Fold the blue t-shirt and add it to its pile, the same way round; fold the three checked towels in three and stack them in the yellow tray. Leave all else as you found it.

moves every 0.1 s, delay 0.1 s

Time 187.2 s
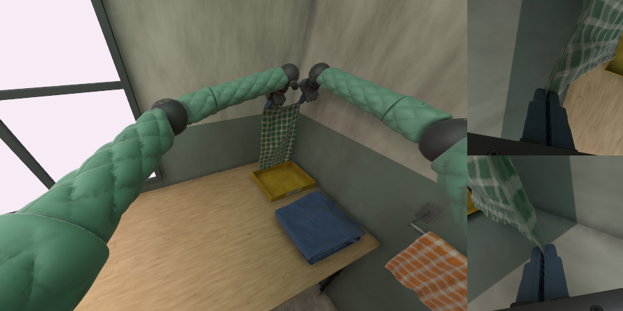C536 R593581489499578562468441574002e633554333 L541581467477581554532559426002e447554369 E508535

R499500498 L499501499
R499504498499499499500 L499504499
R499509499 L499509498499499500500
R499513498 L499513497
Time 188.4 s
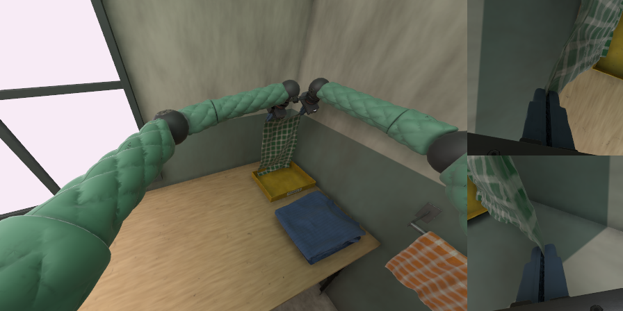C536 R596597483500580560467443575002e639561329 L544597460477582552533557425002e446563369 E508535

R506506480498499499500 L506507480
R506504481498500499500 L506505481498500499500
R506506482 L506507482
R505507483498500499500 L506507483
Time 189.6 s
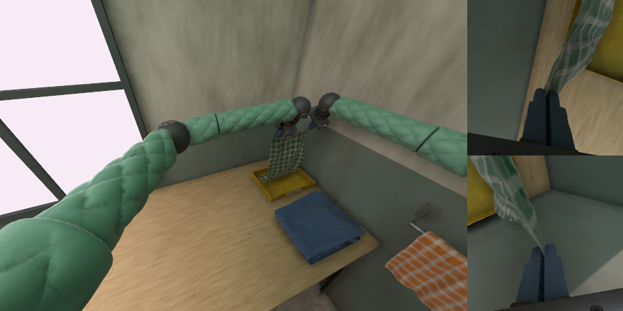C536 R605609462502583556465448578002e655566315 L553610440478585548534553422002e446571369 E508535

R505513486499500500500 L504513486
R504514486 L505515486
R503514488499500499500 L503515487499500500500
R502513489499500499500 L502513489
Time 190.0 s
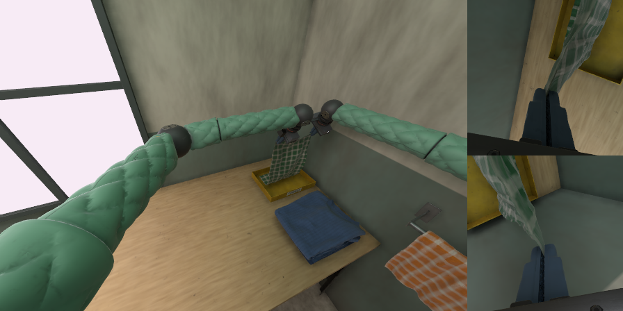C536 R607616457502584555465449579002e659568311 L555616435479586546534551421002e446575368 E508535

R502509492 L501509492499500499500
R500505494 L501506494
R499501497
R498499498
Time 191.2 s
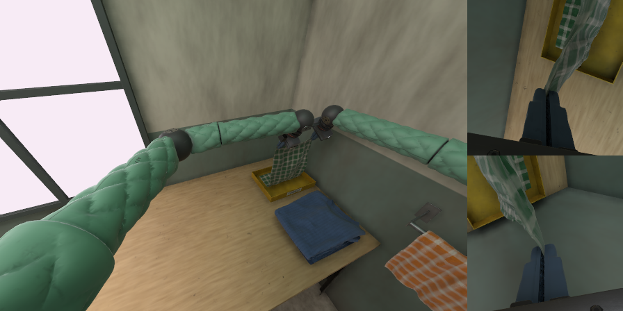C536 R608620454503584554465450579002e661570309 L556620432480587545535550421002e446579368 E508535

hold
hold
hold
hold
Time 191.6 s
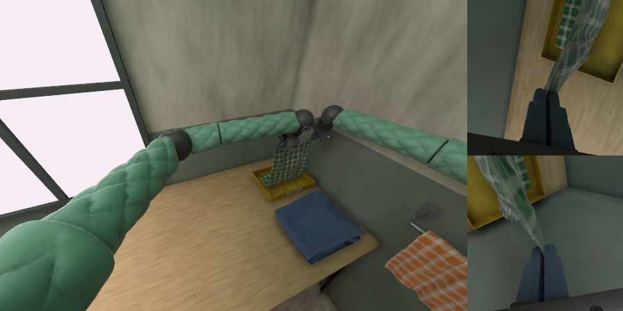C536 R608620454503584554465450579002e661570309 L556620432480587545535550421002e446579368 E508535

R499501500 L499501500
R500504501500500499500 L500504501
R501508504500501498500 L501509504
R502512506501501498500 L501512506
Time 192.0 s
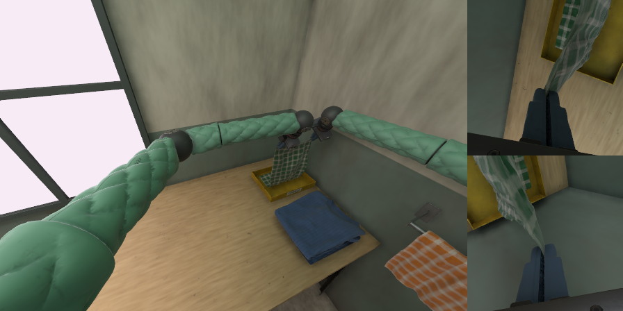C536 R609622455503584554465450579002e661571309 L557622433480587545535550420002e447579368 E508535

R501515508501501498500 L500515508501501500500
R500515509501501498500 L500516508
R497514510501501498500 L498516509
R495514509 L496514509500500499500
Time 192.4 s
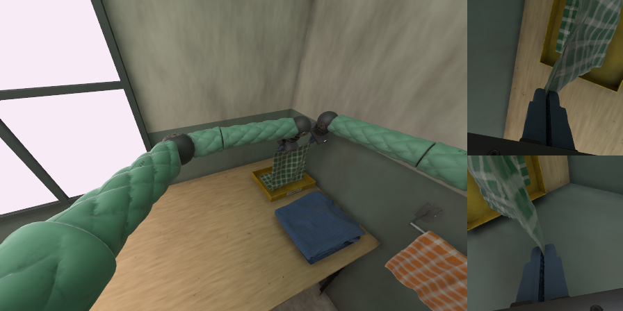C536 R609629459507583555465450579002e658573312 L557629437480586546534550421002e448582367 E508535

R494513510501501499500 L494513510e509507498
R494512511 L493512512e509505498
R492511513 L492512513
R493511514500500500500 L493512514
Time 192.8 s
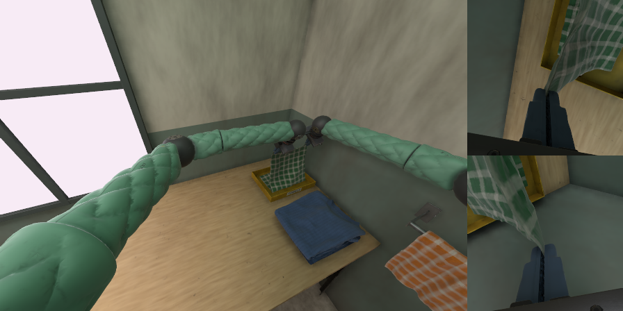C536 R607636464508583556465450579002e653577316 L555636442480587546534550420002e448584367 E508535

R492512515e474509522 L492512515
R492512515 L492512515
R491510515 L492512515
R491510515 L492511515
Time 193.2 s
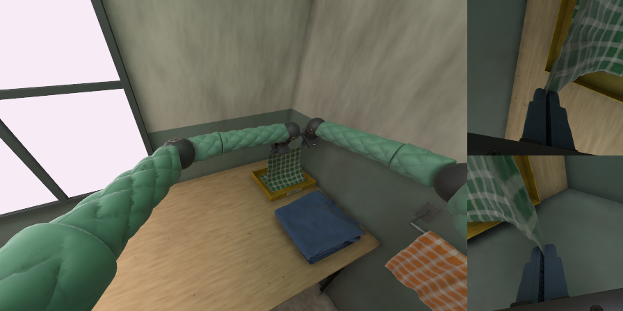C536 R604641471508583555465450579002e647578321 L552641449480587546534550420002e449586366 E508535

R492511515 L492511514
R493511514 L492511514
R492511514 L492511514
R492511513 L492511514
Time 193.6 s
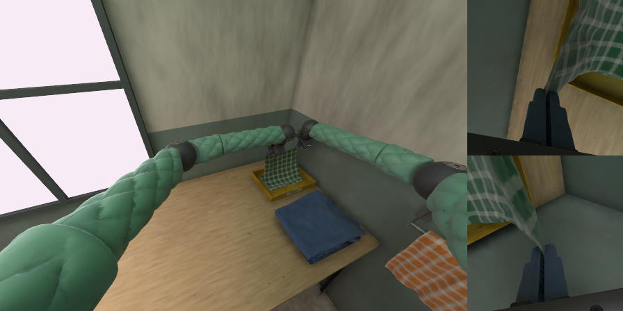C536 R601647478508583555465450579002e639582327 L550647455480587546534550420002e450589365 E508535

R492512513 L492512515
R492511513 L493512514
R492511513 L493512513
R492511513 L493512512e521505496
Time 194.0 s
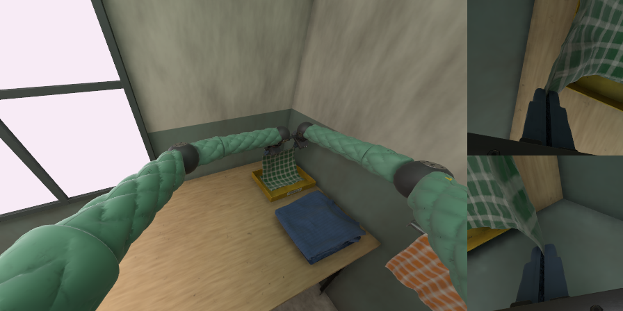C536 R598653485508583555465450579002e631585331 L547653462480587546534550420002e452591365 E508535

R493512513 L492512513
R492511513 L492511514
R492510513 L493512513
R492510512 L493511513
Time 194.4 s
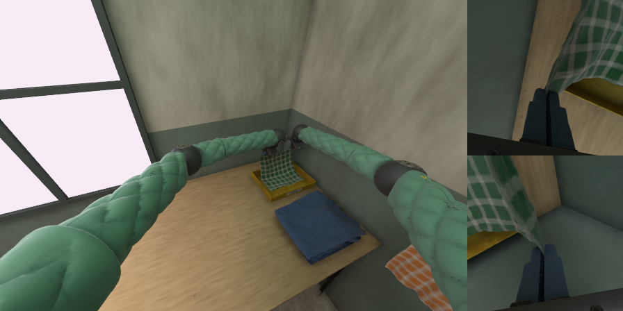C536 R596659491508583555465450579002e621588336 L544659468480587546534550420002e455592364 E508535

R493510510 L493510512
R493508509 L494509510
R495504506 L495506507
R497501502 L496503504
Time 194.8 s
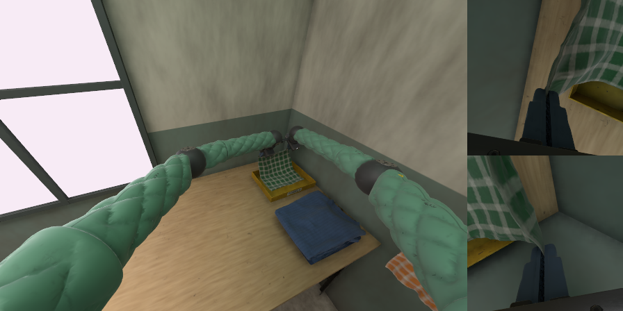C536 R593664496507583555465450579002e610591340 L542664474480587546534550420002e459594363 E508535

R498499499
hold
hold
R498495497
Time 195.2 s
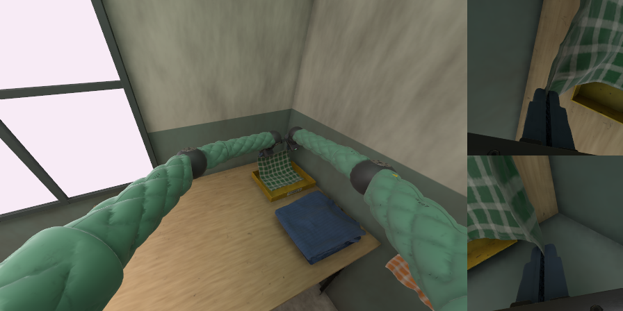C536 R593666497508583555465450579002e607592342 L541665475480586546534550421002e459595363 E508535

hold
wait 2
R499498497 L499501498
R499501497499500500500 L499504498
R500506496 L500508498
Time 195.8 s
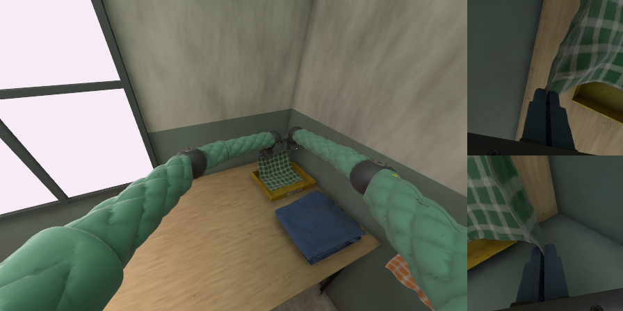C536 R593666497508583555465450579002e607592342 L541666475480587546534550421002e460595363 E508535

R499510495499500499500 L500512498499500499500
R500512494 L501514496
R500512493 L502514494499499499500
R502511490 L502513492
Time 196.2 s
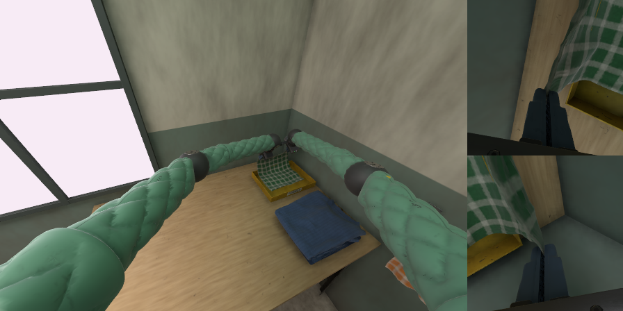C536 R593671497508584554465452580002e603594342 L542671474481587545535549420002e462598361 E508535

R502510488499500499500 L502513490499500500500
R504508486 L503511488
R503508484e488508501 L504510486
R504508482e495508499 L504509485
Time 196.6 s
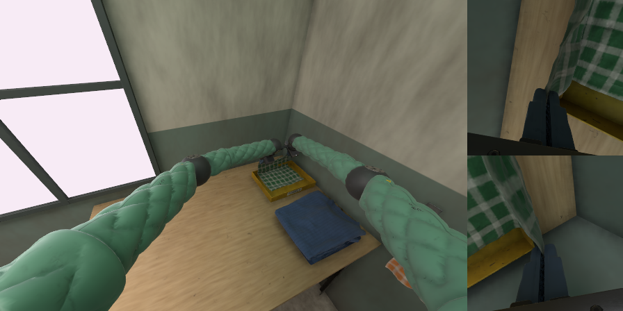C536 R595678494509584553465453581002e606597340 L544678471481588544535548420002e463601360 E508535

R505507482e496509499 L505510483499500499500e517507494
R506508481 L505510482
R506508482 L506509482
R506509482499500500500 L506509481
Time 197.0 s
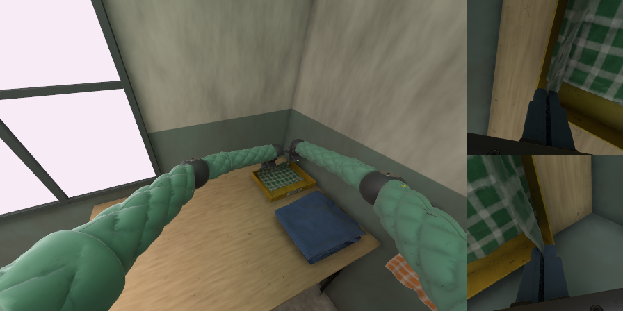C536 R598683487509584553465453581002e615599336 L546683465481588544535548419002e461604360 E508535

R505509482 L507509481
R505508482 L506509483499500500500
R505509483 L505510484
R506510484 L505511484
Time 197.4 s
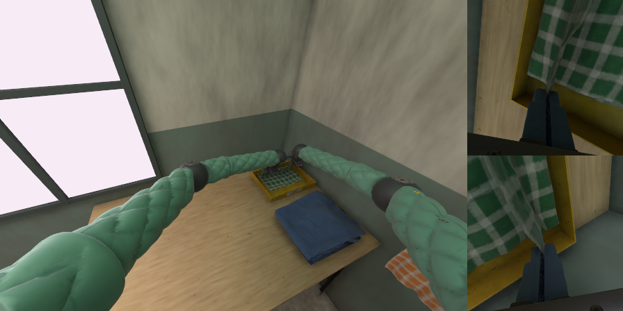C536 R601687480509584553465453581002e623601331 L549687458481588543535547419002e460607359 E508535

R504510485 L504510485
R504509485499500499500 L505510485
R504509484 L505510485499500499500
R504509484 L505510484
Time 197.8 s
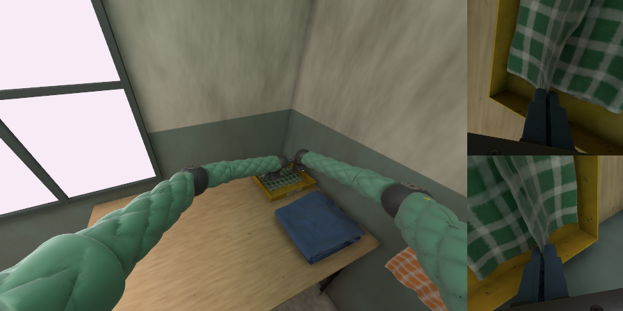C536 R604693474509585552465454581002e628603328 L552693452481588543535547419002e460611357 E508535

R506511484 L504510484e515507494
R505510484 L505510484
R504509484499500500500e495508501 L505509485
R505508485e495507501 L505509486
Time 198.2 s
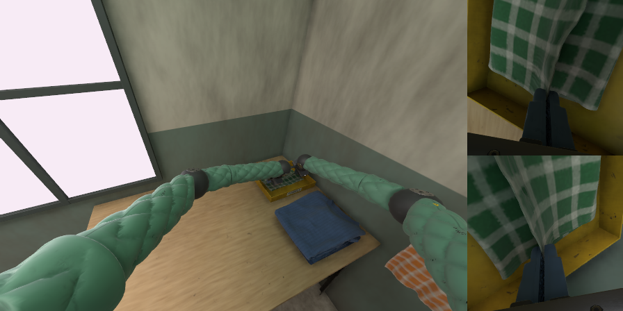C536 R606698468509585552465454581002e633605324 L554698446482589542535546419002e460613356 E508535

R503507488e493508501 L503508488
R502505490 L502506490
R501502493 L501503493
R500500496 L500500496
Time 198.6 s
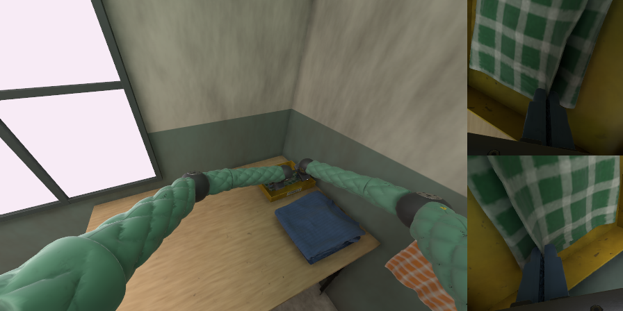C536 R608702464509585551465454582002e636606321 L556702441482589542535546419002e461616355 E508535

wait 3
R499498498
hold
R500498498
R500498498
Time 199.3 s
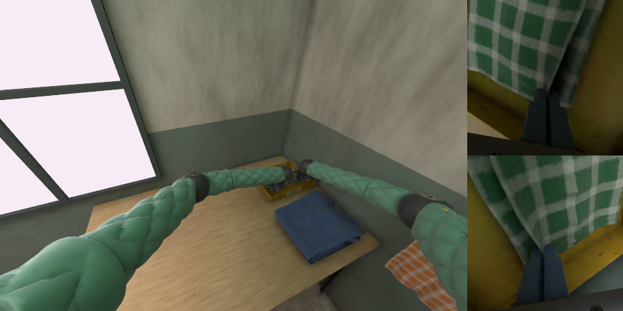C536 R608702463509585551465455582002e637606321 L557703440482589542536546419002e461616355 E508535

hold
hold
R498497498500500499512 L500497498499500500512
R498496497500500499526 L500496497499500499526
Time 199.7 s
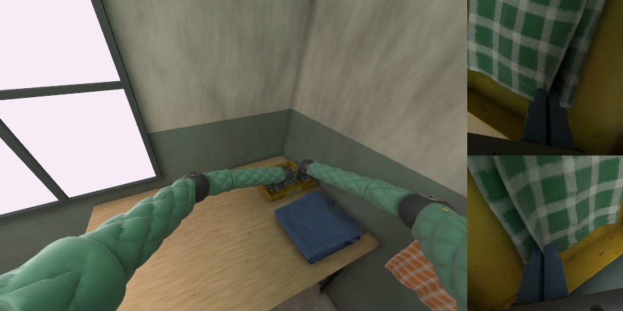C536 R609702463509585551465455582002e637606320 L557703440482589542535546418002e461616355 E508535

R499495496 L500495496
R500494496 L499495497500500500500
R499495497 L500495498
R499494497500499500503 L499495498500500500503
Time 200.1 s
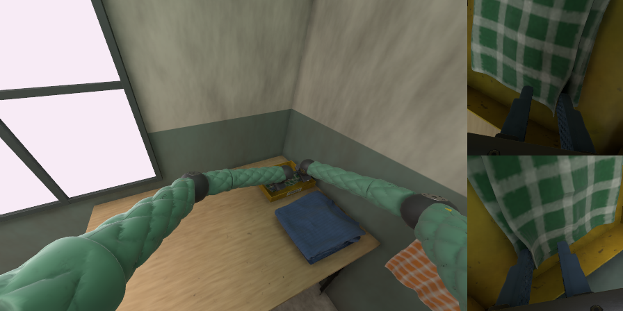C536 R609701462510585551464455582028e638605320 L557701439482589541536545418028e460616355 E508535

R499488493501499501500 L499490494501500500500
R499479490502500502503 L500483491502500501503
R500473487502500502500 L500476488502500501500
R501470486503499502500 L500473487502500501500
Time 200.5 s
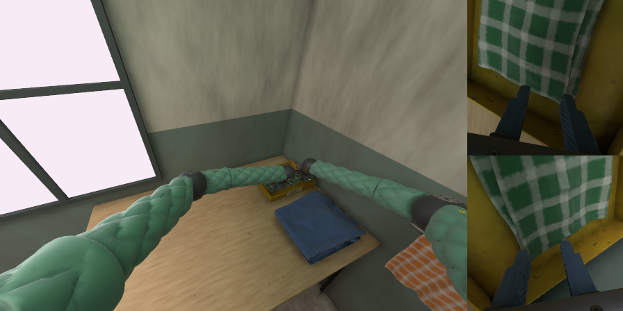C536 R609696459508584553465453581034e642604317 L558697437481588543535547419034e458615356 E508535

R503467487504499502500 L501471487503500501500e502490504
R503466487505500502500 L504470487504500502500e506488504
R503465487505500502500 L504469488505500502500e507489504
R504467487505500503504 L504469487505500502503
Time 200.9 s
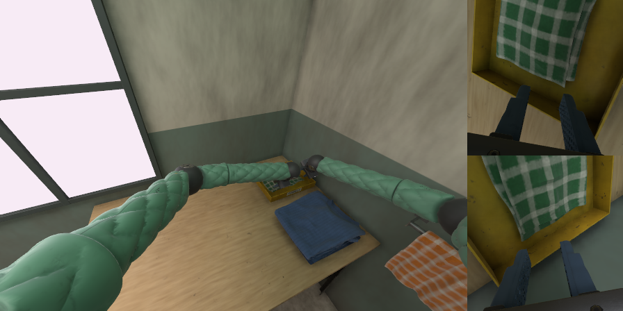C536 R610682454506581558466447577034e653599310 L559685432480586547534552421034e454610359 E508535

R504470488506500503500e512492490 L503470488505500502500
R503474488506500502500e510494491 L503472488505499502504
R502481488505501502500 L502477491505500502500
R502486488505502501500 L502482492505500502500
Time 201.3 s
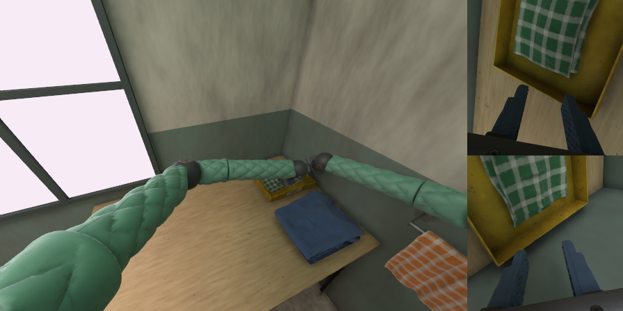C536 R612671449503576565468439573038e661594303 L561673427477581554533559426038e453605361 E508535

R501490488504503501500 L500487493504502502500
R498491487504503501500 L499489493504503501500
R497490486505504501500 L495490494505504501500
R495490486505504501500 L494490493505504500500
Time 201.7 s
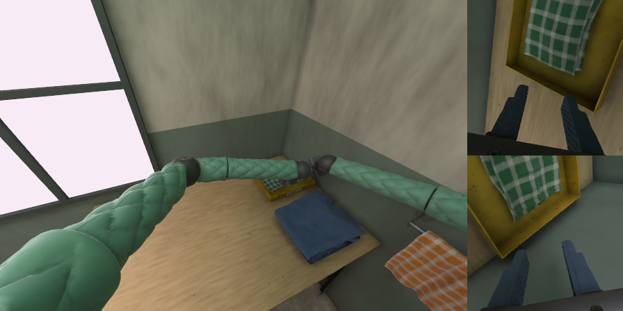C536 R613667444504572569472434570038e666595296 L561668425477577560529564429038e452603362 E508535

R493491485504503501500 L493490492505504500500
R492492485504503501500 L492491492504504501500
R494494490 L494494495
R497498496 L497497498501501500500
